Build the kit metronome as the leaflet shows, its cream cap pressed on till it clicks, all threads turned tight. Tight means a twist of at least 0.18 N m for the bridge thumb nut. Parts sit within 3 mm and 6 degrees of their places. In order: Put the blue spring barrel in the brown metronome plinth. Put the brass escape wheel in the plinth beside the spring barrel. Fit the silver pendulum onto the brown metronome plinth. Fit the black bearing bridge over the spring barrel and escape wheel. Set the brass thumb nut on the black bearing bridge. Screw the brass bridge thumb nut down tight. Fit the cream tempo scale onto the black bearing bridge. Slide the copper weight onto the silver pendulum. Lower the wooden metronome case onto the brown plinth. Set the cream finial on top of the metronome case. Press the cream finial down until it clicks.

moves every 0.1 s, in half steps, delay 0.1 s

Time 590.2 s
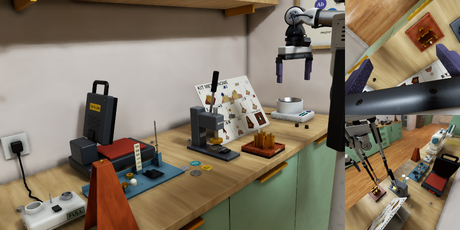C514 R613541510500600500403500476110e678501450

hold
R488504494
R467510485500498500500
R440520476500494500500
R417528467500492500460
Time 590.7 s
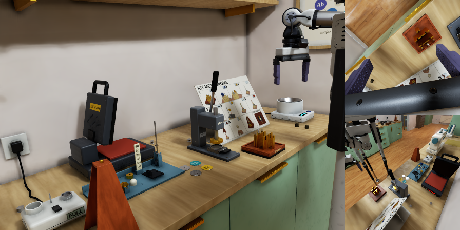C514 R607543507500600500403500475110e676501453

R401534459500492500460
R394536454500492500460e458516562
R390536452500492500462e451522570
R391536454498490501500e440508566
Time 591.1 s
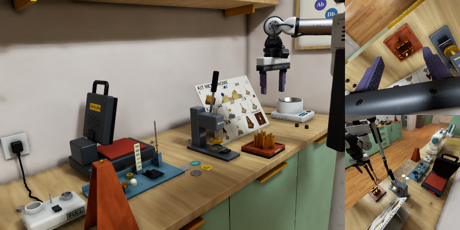C514 R584551498501600500405501469053e667503465

R391536454498490501500e429498562
R390536452501492502500e420524572
R390538452501492502500e414530572
R390538455498490501500
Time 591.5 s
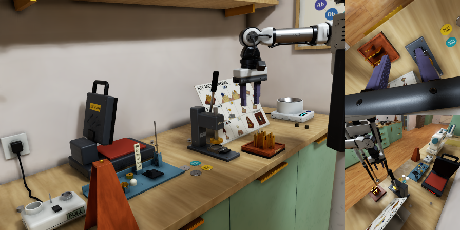C514 R564558489501600500407501464044e655504476

R392536455498490501500
R391536454501492502500
R391536454501492502500
R391536454500490500500
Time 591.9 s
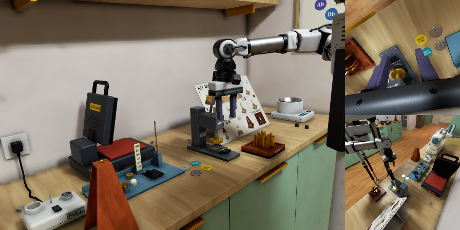C514 R540566480501600500410501457044e632506488

R391536454498490501500
R391538454500492503500
R391538454501492502500
R391536457501492502500
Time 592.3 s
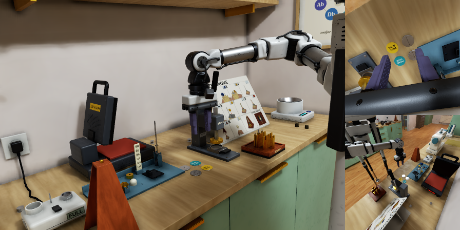C514 R514575469500600500413500451044e600510493

R391536457500490500500
R392538455500490500500
R391538454501492502500
R391536454500492503500
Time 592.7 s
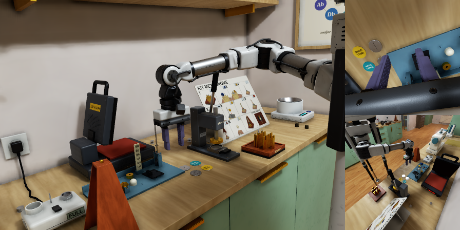C514 R493582460501600500416501446044e580514490

R391536457500490503500
R391538457501490502500
R391538457501492502500
R391538457501492502500
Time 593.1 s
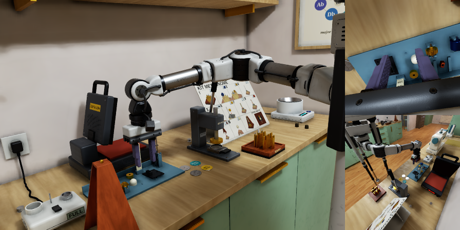C514 R470589450501600500420500440044e557521480

R396534460501492502500
R403532462500492500500
R422526470500494500500
R445518480500496503500
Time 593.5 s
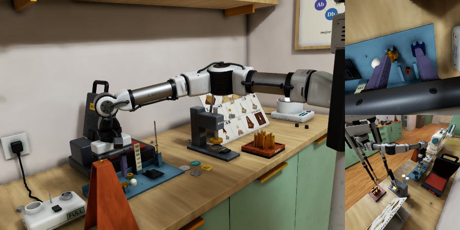C514 R446597441501600500424501435044e533531459

R468508492500498503500
R489504499
hold
hold
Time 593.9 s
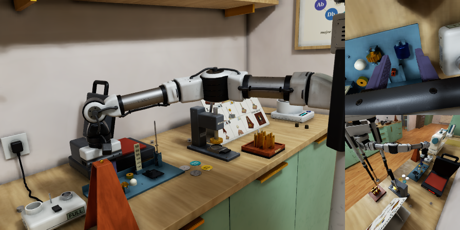C514 R442599439500600500424500435044e531532455

hold
hold
R497508503501500502500
R497520503
R498534501
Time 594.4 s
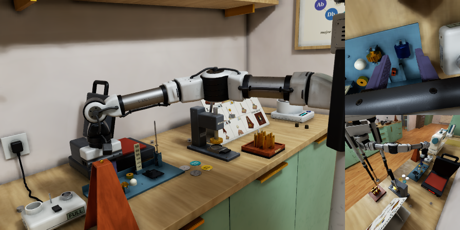C514 R442599440500600500424500435044e531532455

R500542500
R500536500
R500526500
hold
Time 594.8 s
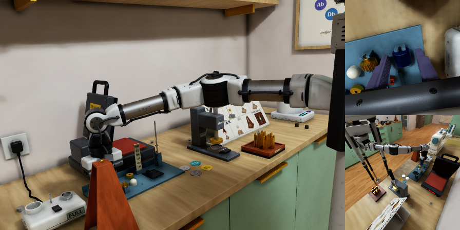C514 R442607440500600500424500435044e530536455

R501504502
hold
R500500500500500500460
R500500500500500500460
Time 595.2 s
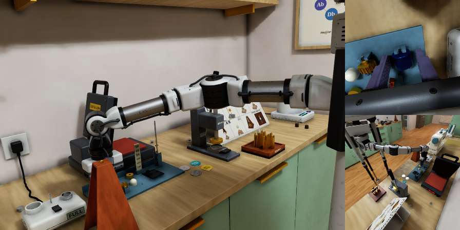C514 R442608440499600500424500435044e530537455

R500500500500500500460
hold
hold
R500500500500500500471
hold
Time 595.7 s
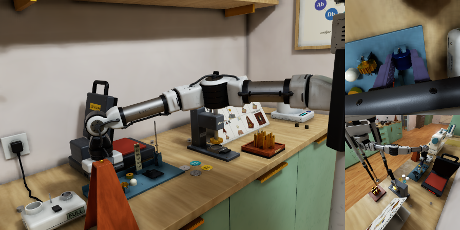C514 R442608440499600500424500435028e530537455

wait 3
R500488500
R500474500
R500462500
R504458502
R522458511500498500500
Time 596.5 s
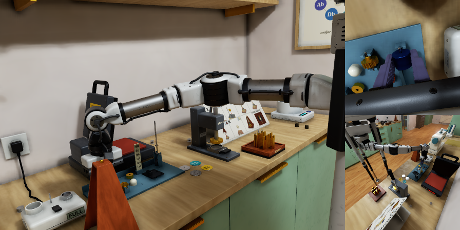C514 R442604440499600500424500435028e530535455

R547460524
R574464541498498501500
R594470550498498501500
R608476557498496501500
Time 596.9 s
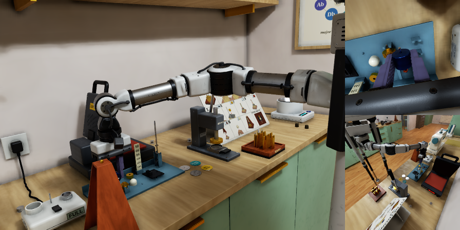C514 R454595446498600501425499434028e544527471

R612480559
R610482560500498500500e605470567
R610484560500496500500e608472557
R610486560e611476549
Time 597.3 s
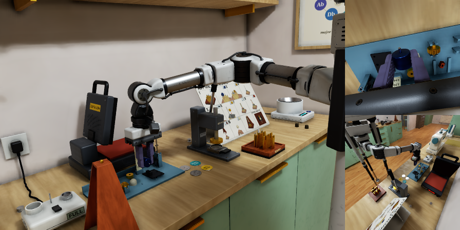C514 R475591457497600501426498432028e561522484

R610486560
R610486560500498500500
R612486559
R612488559500498500500
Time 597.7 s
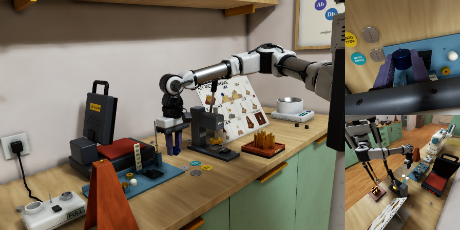C514 R498588470497600501428498431028e586518493

R613490561
R611492562
R610492560
R610494560
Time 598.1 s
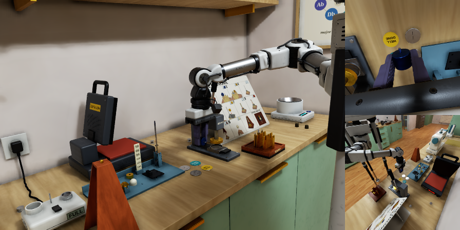C514 R523586483496600501429498430028e613515494

R610496560
R610498560
R611500562499502498500
R613500561500504497500
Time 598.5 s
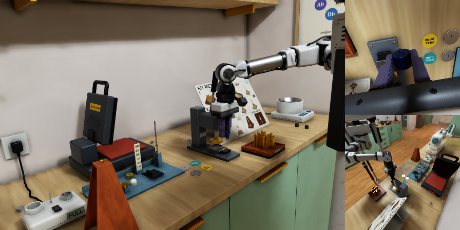C514 R547585495497600501429498430028e638515489

R612502559500504497500
R609504559499504496500
R603506555499504496500
R586512546500504497500
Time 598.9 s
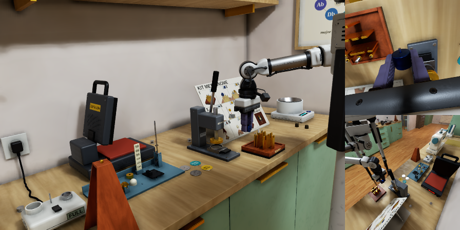C514 R573586509499600500426499432028e659517477

R563520534
R533522519
R512518506
R500510500
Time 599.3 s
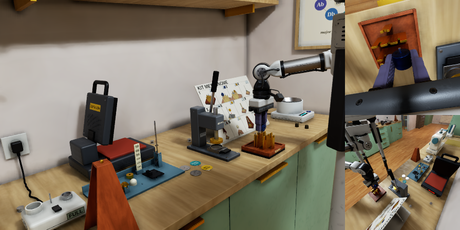C514 R585589515499600500425500433028e664519474

hold
hold
hold
R502502499499502498500
R503506497499504498500
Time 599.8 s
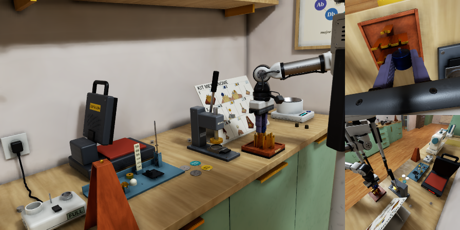C514 R585590515500600500425500433028e664519474

R502510499
R502512499
R500514500
R499514498
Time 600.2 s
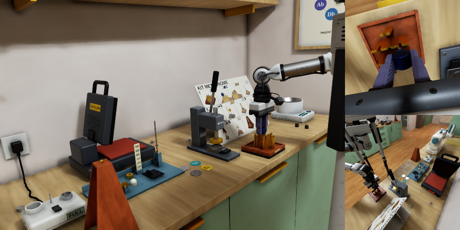C514 R585592515500600500424500435028e664520475

R499514498
R500514500
R500516500
R500518500
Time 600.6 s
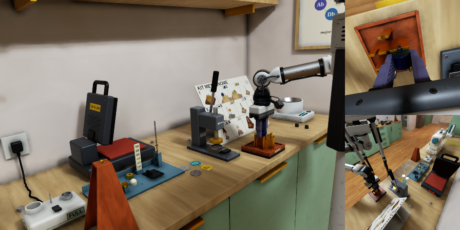C514 R585596515500600500424500435028e664522475

R500522500
R499526498
R499518498
hold
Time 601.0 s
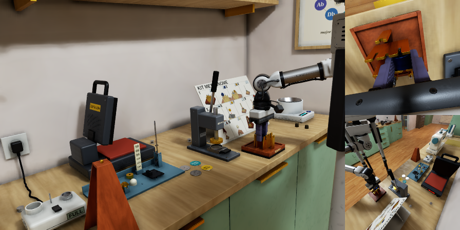C514 R585600515500600500424500435028e664524476

hold
R500500500500500500510
R500500500500500500507
hold
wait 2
